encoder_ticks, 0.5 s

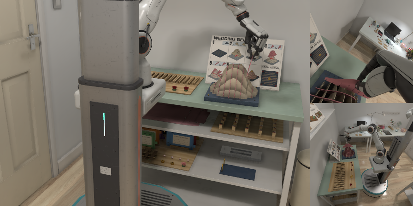R joints 36 27 89 -53 61 62, 539 -461 988, 0 7 -100, -9 -99 -7, 0, tips 22 57 176, 24 75 178, 9 64 89, -15 61 79, -31 60 72. Torso joints 513. Base. Camera -1278 -541 1372, 89 29 -35, 32 -95 2
2460,2355,3056,1447,2747,2751,0,22,57,176,24,75,178,9,64,89,-15,61,79,-31,60,72,513,0,0,2048

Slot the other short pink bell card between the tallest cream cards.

2459,2370,3068,1442,2722,2780,0,23,69,172,25,64,174,9,64,89,-14,60,80,-30,59,72,513,0,0,2048
